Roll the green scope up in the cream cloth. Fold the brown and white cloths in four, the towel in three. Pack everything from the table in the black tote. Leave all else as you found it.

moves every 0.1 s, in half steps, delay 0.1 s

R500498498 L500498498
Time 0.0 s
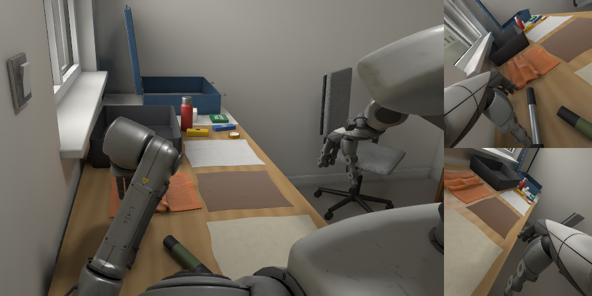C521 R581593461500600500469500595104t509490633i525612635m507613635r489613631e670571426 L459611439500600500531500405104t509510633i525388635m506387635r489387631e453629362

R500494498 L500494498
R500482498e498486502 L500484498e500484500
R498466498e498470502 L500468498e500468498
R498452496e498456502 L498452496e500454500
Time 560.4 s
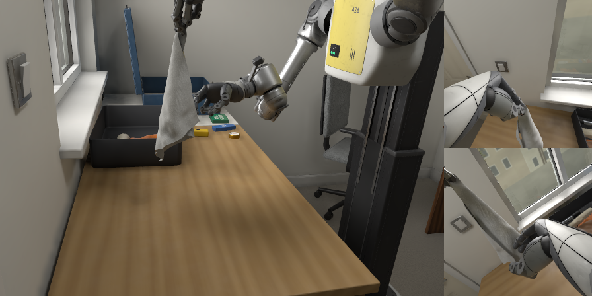C521 R495566495463541416408500540031t515527635i525574636m507575636r489544571e555587601 L480513484468589533572500569000t517456635i521446636m507451635r489454560e583440434

Lt504469486
Lt504469486
Rt500501500i500498500m500498500 Lt504469486
R503498506500498502500 L502498504498504500500t504469486
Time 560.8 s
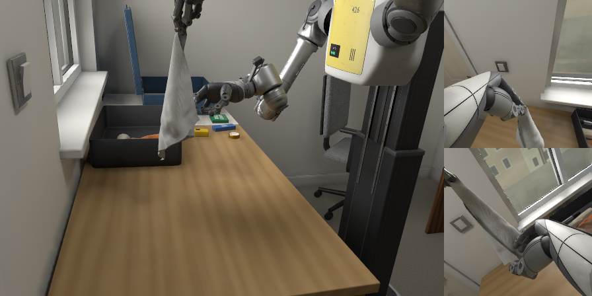C521 R495566494463541416408500540032t515527635i525575635m507575636r489544571e555587601 L480513484468589533572500569000t517456635i521446636m507451635r489454560e583440434

R505498509i500499500 L502498504496512498500t504469486
R505498511500498500500 L504500504494520495500t504469486
R507500513500498500500e492498515 L504500504493526493500t504469486
R507500515500496500500e494498521 L504500502491530493500t504469486
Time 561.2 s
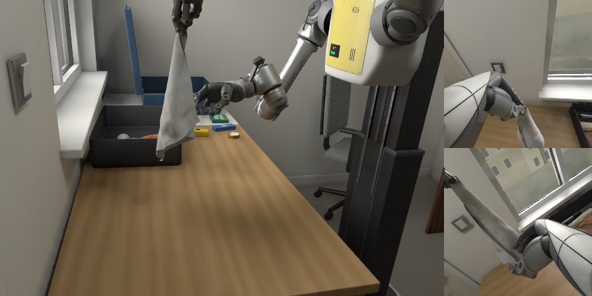C521 R496566496465541416408500539029t515528635i525573635m507573636r489544571e555587603 L480513485476591533581500559000t517456635i521446636m507451635r489454560e583440434

R506500517500496500500e496500520 L502498504491532493500t504469486
R506500517500496500500 L501500506491534493500t504469486
R508500517500496500500 L503500506489534493500t504469486
R506500517 L503500506488534495500t504469486e492508497
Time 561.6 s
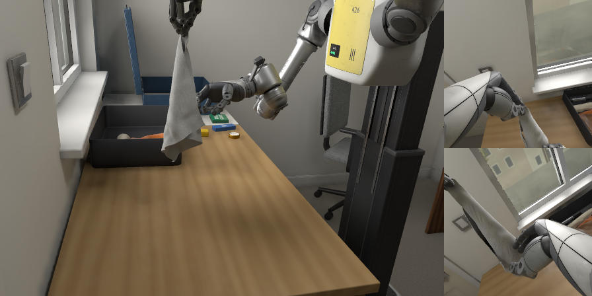C521 R497567498467541415407499536029t515528635i525573635m507573636r489544571e555587607 L481514485487594531591499542000t517456635i521446636m507451635r489454560e584439434

R506500517500496500500 L503500506488534497500t504469486
R506500517500496500500 L504502504488534499500t504469486
R506500517500496500500 L505502507488534499500t504469486
R506498517500496500500m500501500 L505502509486532501500t504469486
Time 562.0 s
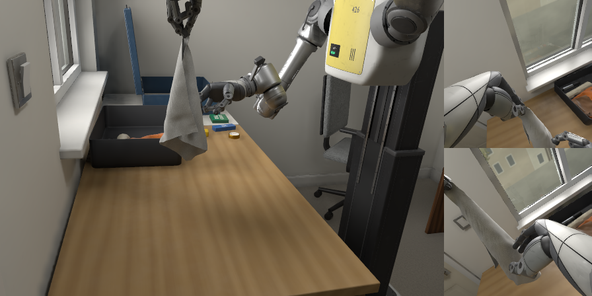C521 R498567501469541414406500534029t515528635i525573635m507573636r489544571e555588611 L481515485496597525598499518000t517456635i521446636m507451635r489454560e584439434

R506498517500496500500 L505500509486532501500t504469486
R504500519500496500500 L505502507486532503500t504469486
R504500519500496500500 L505502507486534503500t504469486
R504500517500496500500 L505502507486534503500t504469486
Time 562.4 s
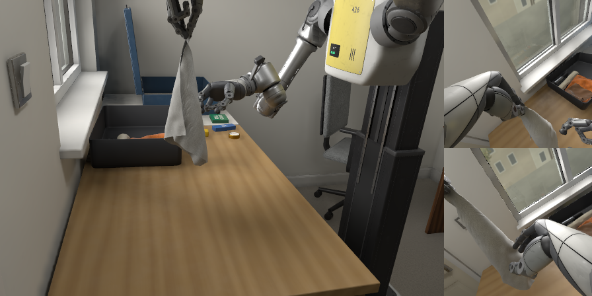C521 R499567505471541414405500531030t515528635i525573635m507574636r489544571e555588615 L482515486500599516600501495000t517456635i521446636m507451635r489454560e583439434

R504500517500496500500 L505502507486532503500t504469486
R504500517500496500500i500501500e491496525 L506502505485532505500t504469486
R502500518500496500500 L507502507485532505500t504469486
R502498518500496500500 L507502507486532503500t504469486e489504505
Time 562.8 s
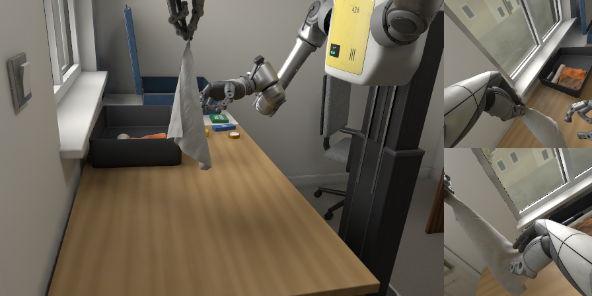C521 R499567507474542413404500528030t515528635i525574635m507574636r489544571e555588619 L483516486500600506596502472000t517456635i521446636m507451635r489454560e582440434

R502498518500494500500 L507502507486534503500t504469486e490504503
R502498516 L505502507487534505500t504469486
R500500516500496500500 L506502505487534505500t504469486
R500500516500494500500t500499500 L508502503489534505500t504469486
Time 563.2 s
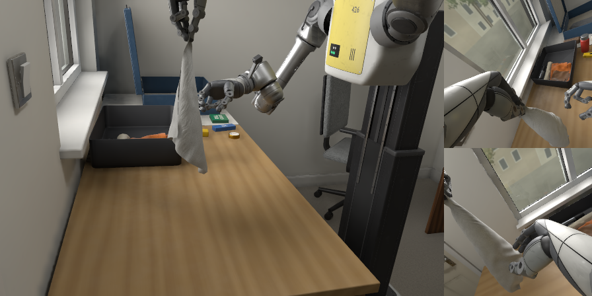C521 R499568511477542412403500525030t515528635i525574636m507574636r489544571e554587624 L484517486497600496587500450000t517456635i521446636m507451635r489454560e581441434

R500498516 L508500505491534505500t504469486
R498498518500496500500 L508498505493534505500t504469486
R498498518500496500500 L508498505495534508500t504469486
R498500518500494500500 L508498503495534510500t504469486
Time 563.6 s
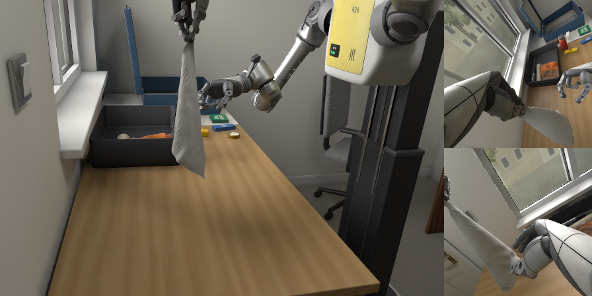C521 R499568514480542411402500522031t515527635i525574636m507574636r489544571e554586628 L484517487492599492572500430000t517457635i521446636m507451634r489454560e580445431

R498498516500494500500 L508500503495534510500t504469486e497522488
R496498516500494500500 L510498503495534510500t504469486
R496498516500494500500 L510498505495534512500t504469486
R496498516e487486525 L508498503495532514500t504469486
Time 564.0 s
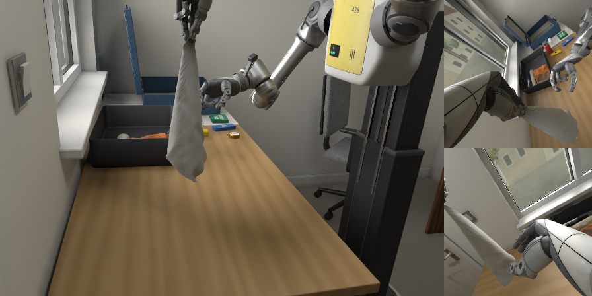C521 R498568517484542411402500518031t515527635i525574636m507574636r489544571e553584633 L485517487482598491553502415000t517457635i521446636m507451634r489454560e581450428

R496498516500496500500e487486525 L508498503495532514500t504469486
R496498516500494500500 L508498503495532514500t504469486
R494498516500494500500 L510500503495534514500t504469486
R494498516500494500500 L510500503495534514500t504469486
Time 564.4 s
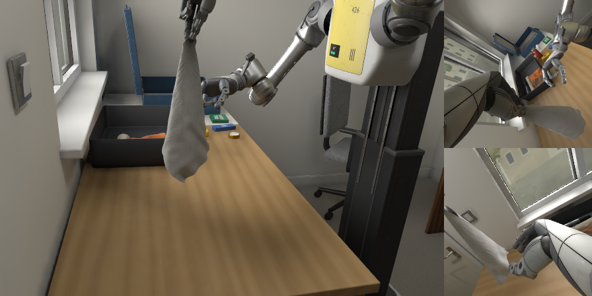C521 R497568520487542410401500514031t515527635i525574636m507574636r489544571e551582638 L486517487471595493532502405000t517457635i521446636m507451634r489454560e582454424

R496498516 L508500501495532514500t504469486
R496498516502496500500 L508500501495532514500t504469486e495520493
R494498516502494502500 L508500503495532514500t504469486
R494498516500494502500 L508498503495532514500t504469486
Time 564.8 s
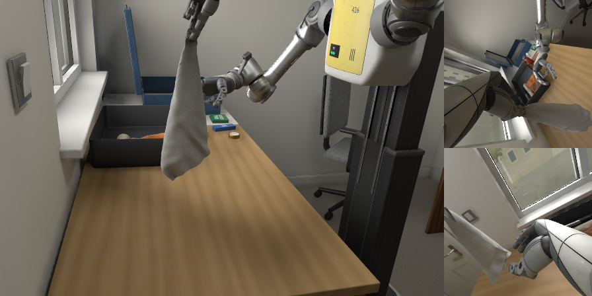C521 R496568522490543410401500511031t515527635i525574636m507574636r489544571e550580643 L487517487460592497509501400000t517457635i521446635m507451634r489454560e582459422

R494498518500496500500 L508498501497534512500t504469486
R494498516500496500500 L508498501499534512500t504469486
R495498514500494500500 L508500499501534512500t504469486
R494498516500494500500 L506500499503534510500t504469486
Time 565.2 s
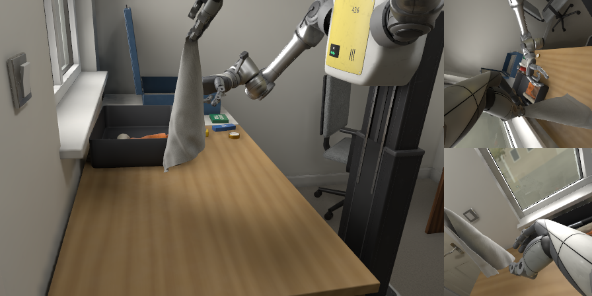C521 R494568525493543410400499507031t515527635i525574636m507574636r489544571e549577647 L488517488452588506485498401000t517457635i521446635m507452634r489454560e582464420

R494498516500494500500 L506500499505534511500t504469486e486528497
R492498515500496500500 L506500501505534511500t504469486
R493498513500496500500 L506500501505534509500t504469486
R493498513500494500500 L506500501507534509500t504469486
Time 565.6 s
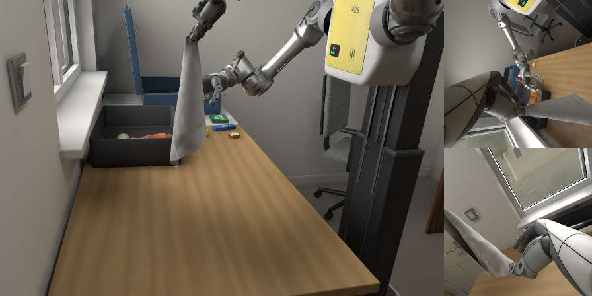C521 R493568528496543410400500504031t515527635i525574636m507574636r489544571e548574652 L489517488449583521461499408000t517457635i521446635m507452634r489454560e581470418

R493500513 L504500498507534509500t504469486
R493500513502496500500 L504500498505530509500t504469486
R495498512502496500500 L504500498505526507500t504469486e479518508
R497496510500496500500 L504500500503520506500t504469486
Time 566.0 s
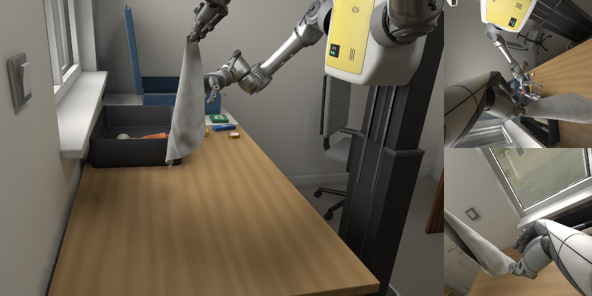C521 R491568531500544410400500500031t515527635i525574636m507574636r489544571e546571655 L489517488450579536442500419000t517457635i521446635m507452634r489454560e577476418

R497498508 L504498500502516504500t504469486
Re491490505 L504498502502510502500t504469486
Lt504469486
Lt504469486
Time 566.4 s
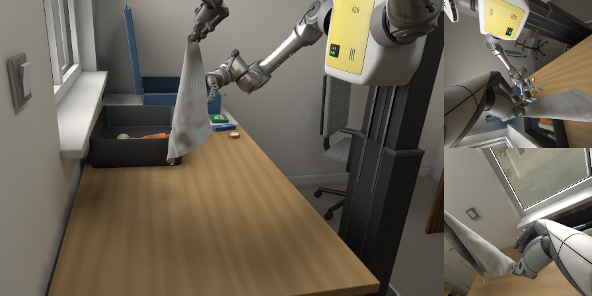C521 R490568532501543410400500499031t515527635i525574636m507574636r489544571e545569657 L489517488452576543434501425000t517457635i521446635m507452634r489454560e575478419

Lt504469486
Lt504469486
Lt504469486
Lt504469486
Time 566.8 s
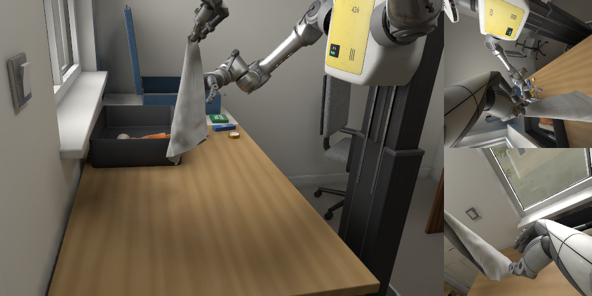C521 R490568532501543410400500499031t515527635i525574636m507574636r489544571e545569658 L489518488452577543434501425000t517457635i521446635m507452634r489454560e575478419

Lt504469486
Lt504469486
Lt504469486
Lt504469486
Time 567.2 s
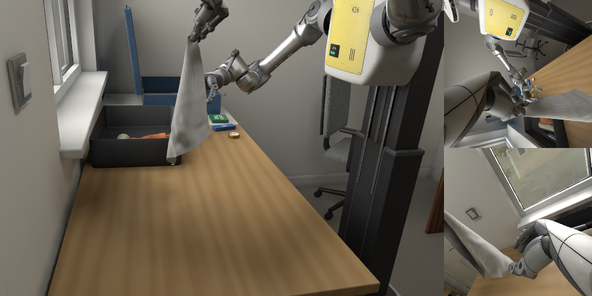C521 R490568532501543410400500499031t515527635i525574636m507574636r489544571e545569658 L489518488452577543434501425000t517457635i521446635m507452634r489454560e575478419

Lt504469486
Lt504469486
Lt504469486
Lt504469486
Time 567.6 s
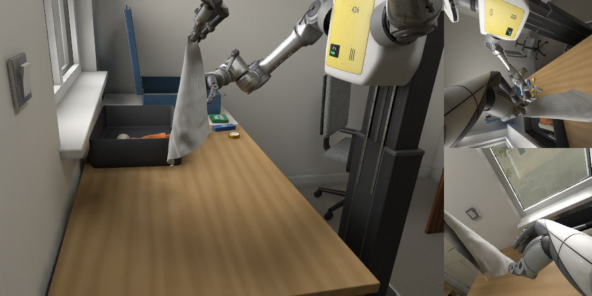C521 R490568531501543410400500499031t515527635i525574636m507574636r489544571e545569658 L489518488452577543434501425000t517457635i521446635m507452634r489454560e575478419

Lt504469486
Lt504469486
Lt504469486
Lt504469486
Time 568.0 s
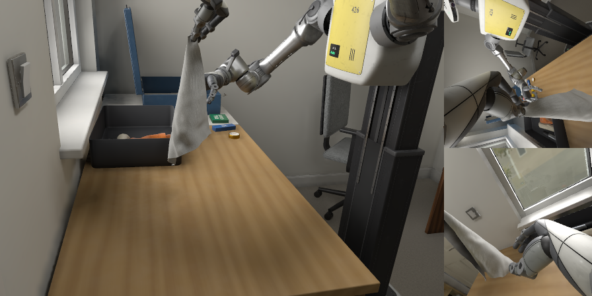C521 R490568531501543410400500499031t515527635i525574636m507574636r489544571e545569658 L489518488452577543434501425000t517457635i521446635m507452634r489454560e575478419

Lt504469486
Lt504469486
Lt504469486
Lt504469486
Rt500501500i500499500m500499500 Lt504469486
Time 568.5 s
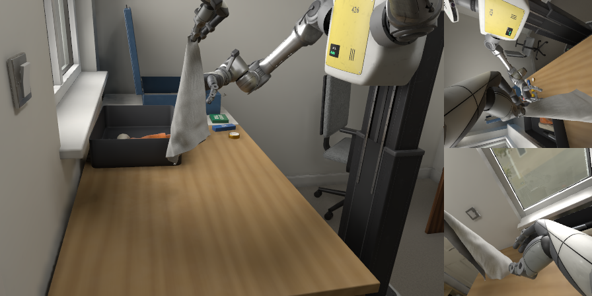C521 R490568531501543410400500499031t515527635i525574636m507574636r489544571e545569658 L489518488452577543434501425000t517457635i521446635m507452634r489454560e575478419

R510500497500502500500 Lt504469486
R523504492500506500500 Lt504469486
R538510486500510500500 L504498502t504469486
R546514481500514500500t500501500 Lt504469486
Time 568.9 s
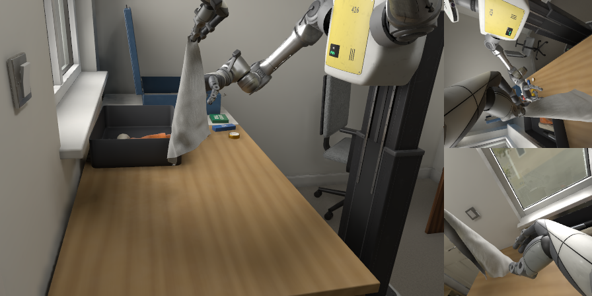C521 R492568531499544410400500501030t515527635i525573635m507573636r489544571e546571656 L489518488452577543434501425000t517457635i521446635m507452634r489454560e575478419

R549514475498518500500 Lt504469486
R549514469498522500500i500499500 Lt504469486
R544512460498522502500e548556422 Lt504469486
R537510453498524502500t500501500m500499500e543548414 Lt504469486
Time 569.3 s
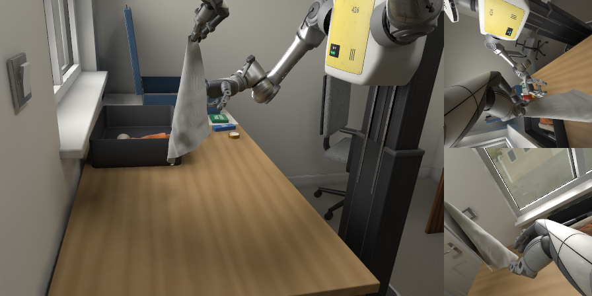C521 R501571526488543410401500513029t515528635i525573635m507573636r489544571e557583646 L490517488452577543434501425000t517457635i521446635m507452634r489454560e575478419

R527508450498524500500 Lt504469486
R524506446498524500500 Lt504469486
R518504445498522502500 L502498502t504469486
R514502443498522502500e526516406 Lt504469486
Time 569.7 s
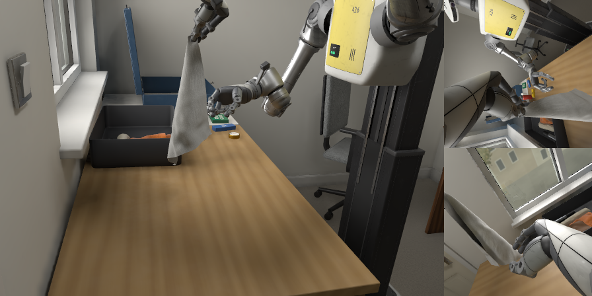C521 R506573516473542413405500530027t515529635i525572635m507572636r489544571e566592627 L489518488452577543434501425000t517457635i521446635m507452634r489454560e575478419

R507500446496520502500e516508417 Lt504469486
R503498454496518502500i500499500e511504427 Lt504469486
R499500466498512500500e506500444 Lt504469486
R498498476498508500500 Lt504469486
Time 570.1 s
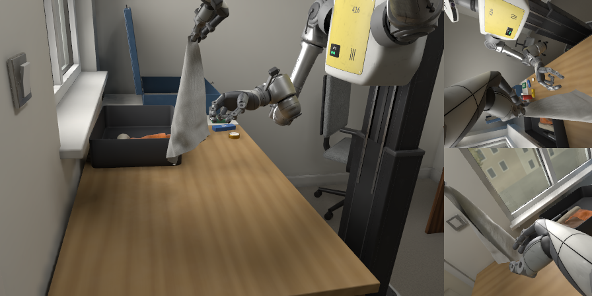C521 R507574504460540417410500543027t515529635i525572635m507572636r489544571e571594610 L489518488452577543434501425000t517457635i521446635m507452634r489454560e575478419

R499498488 Lt504469486
R502498498500502500500 Lt504469486
R502498502 Lt504469486
Lt504469486
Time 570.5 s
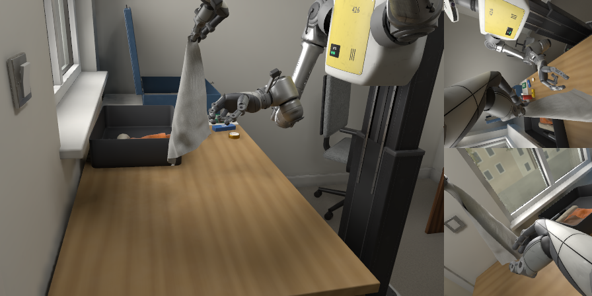C521 R507574501457539419412500547027t515529635i525571635m507572636r489544571e572594604 L489518488452577543434501425000t517457635i521446635m507452634r489454560e575478419

Lt504469486
Lt504469486
Rt500501500m500499500 Lt504469486
R498500500 Lt504469486
R494502497 Lt504469486
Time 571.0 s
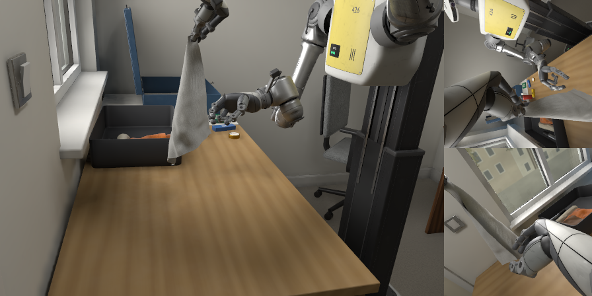C521 R507574501457539419412500547026t515529635i525571635m507572636r489544571e572594604 L489518488452577543434501425000t517457635i521446635m507452634r489454560e575478419

R492502495 Lt504469486
R490502495500502502500 Lt504469486
R490504495 Lt504469486
R491504493 Lt504469486
